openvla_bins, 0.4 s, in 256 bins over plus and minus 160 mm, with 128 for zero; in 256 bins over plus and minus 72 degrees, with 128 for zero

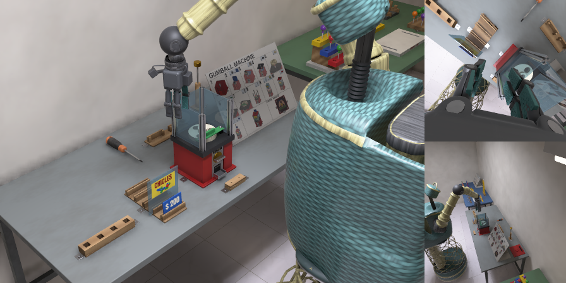R -111 -107 1739, 1 82 57, 33 -54 78, 50. Base. Camera 1191, 0 -83 -55

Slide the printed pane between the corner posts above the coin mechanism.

106 197 116 127 78 95 114 128 128 128
